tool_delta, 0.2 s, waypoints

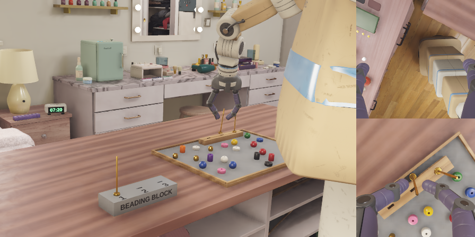R 157 326 1332, 0 96 27, 100 0 1, 17, tips 0 -18 146, 0 17 146. L -258 103 444, 0 100 0, 35 0 94, 126, tips 0 75 146, 0 -74 147. Base. Camera 410, 1 25 97, 100 -4 0

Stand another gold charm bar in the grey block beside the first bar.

R498500507500500500501t500499499i500500500 L500500500500500500500 B500500500
